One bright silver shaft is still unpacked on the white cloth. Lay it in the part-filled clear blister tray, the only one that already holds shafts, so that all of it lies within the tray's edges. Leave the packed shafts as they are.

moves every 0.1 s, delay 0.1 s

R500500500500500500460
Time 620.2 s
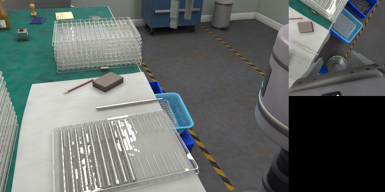C534 R535582491500600500552500586110e578462450

R495504495500498500460
R488510487500494500460
R481515478500491500500
R476519472500488500460
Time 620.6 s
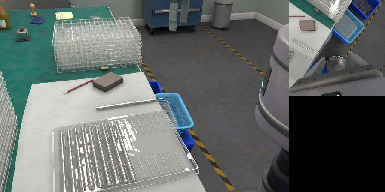C534 R532585489500600500548500588091e576463449

R473522469500486500470
R471523468500486501500
R471523468499486501500
R472523469499486501500
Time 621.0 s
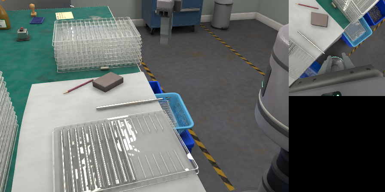C534 R519595474501600500527499596041e566468445

R472523469500486501500
R472523468500486501500
R472523468500486501500
R472524469499486501500
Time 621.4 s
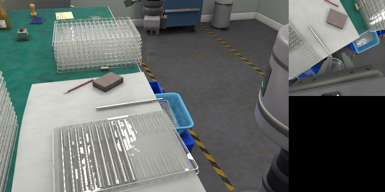C534 R508604462501600500509499600041e556477439

R472525470499486501500
R473527471500485501500
R477527474500487501500
R481526480500489501500
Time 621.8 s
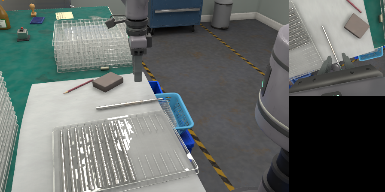C534 R496615449501600500487500599041e546488432

R487522487499491502500
R494516494499494502500
R498509498500497501500
hold
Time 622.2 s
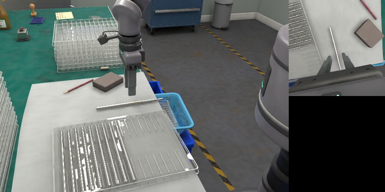C534 R490626442500600500473500596041e542498429

hold
hold
hold
R500503500
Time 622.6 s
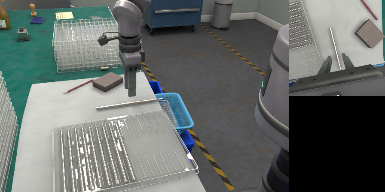C534 R490626442500600500473500596041e541498429

R500514500
R499525500
R499526501
R500521500
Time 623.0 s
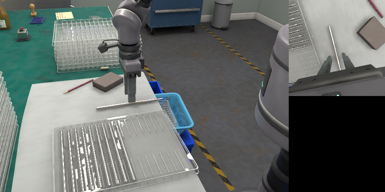C534 R490633442500600500473500596041e540503429

R500513500
R500507500
R500503500
R500501500
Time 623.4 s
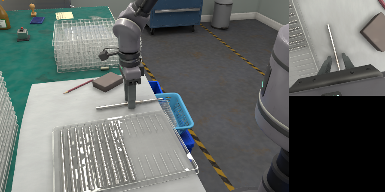C534 R490638442500600500473500596041e539509429

hold
R500500500500500500460
hold
hold
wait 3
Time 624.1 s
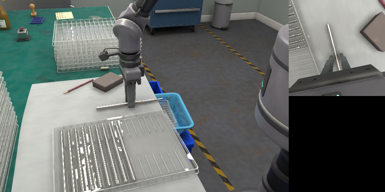C534 R490639442500600500473500596015e539509429

hold
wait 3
R500490500
R500480500500501500500
R500476497500506500500
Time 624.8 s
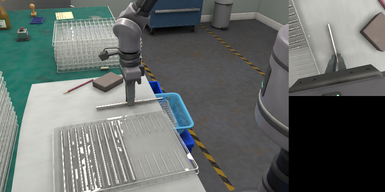C534 R490638442500600500473500596010e539507429

R501476494500511500500
R502479490500515500500
R502483486499517499500
R503487483499517499500
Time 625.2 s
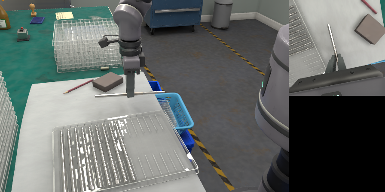C534 R490628441499600500485499599010e541498427

R503490480500517500500
R503493479500518500500
R503495478500518500500
R503498478499518500500
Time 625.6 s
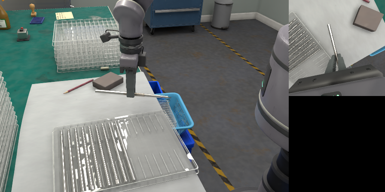C534 R492622431500600500516500599010e542493422

R503499478499517500500
R504499478500517500500
R504499478500517500500
R504500478499517500500
